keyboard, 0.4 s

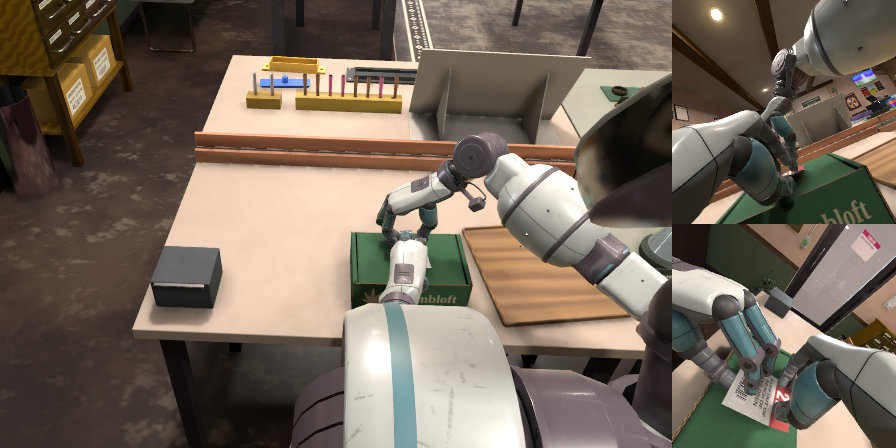R 169 800 900, 1 100 6, -99 0 17, 24, tips 22 36 153, 30 80 154, 6 81 155. L 180 790 821, 21 63 75, 2 76 -65, 17, tips 21 -38 153, 30 -75 154, 6 -75 154. Base. Camera 1686, 2 65 76, 100 -3 0

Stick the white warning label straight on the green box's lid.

R> z2 index 0 1 0 L> r1 s2 thumb 0 -1 1
